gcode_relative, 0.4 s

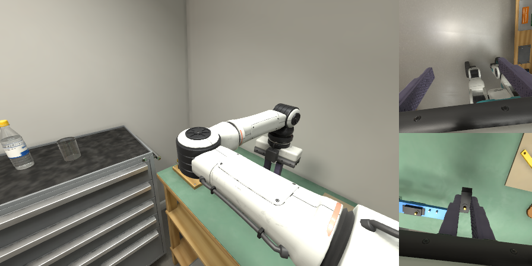R 333 -539 144, 0 1 -100, -100 -6 0, 19. L 409 163 319, 0 0 -100, 0 -100 0, 128. Base. Head -40 25. Camera 141 -59 561, 70 -58 -42, -64 -77 0

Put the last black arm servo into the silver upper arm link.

T1 G91 G1 X84.8 Y23.5 Z24.8 A-0.5 B-0.1 C29.7 S0.0
